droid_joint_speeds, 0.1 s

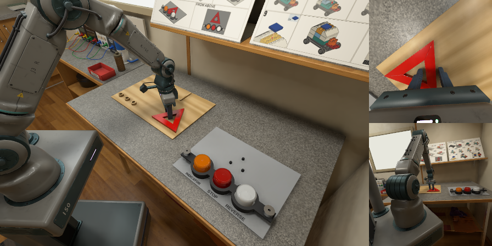R joints -42 40 4 102 -4 39 27, 428 363 802, -1 -1 -100, -34 94 0, 40. Torso joints 455. Base. Camera 559 -289 1355, -7 73 -68, 100 5 -5

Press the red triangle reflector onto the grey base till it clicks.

[0.00, 0.01, 0.00, -0.01, 0.00, 0.00, 0.00, 0.82, 0.000, 0.000, 0.000, 0.00]
